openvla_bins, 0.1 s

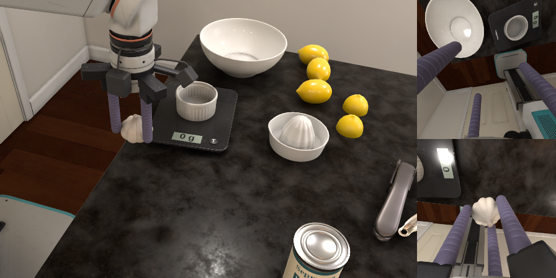R -126 -23 756, -6 75 66, 63 54 -56, 53. L -7 -366 877, -6 75 66, -28 62 -73, 116. Camera 602, 6 -75 -66

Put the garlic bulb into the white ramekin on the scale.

137 118 141 128 128 128 101 128 128 128 128 128 128 255
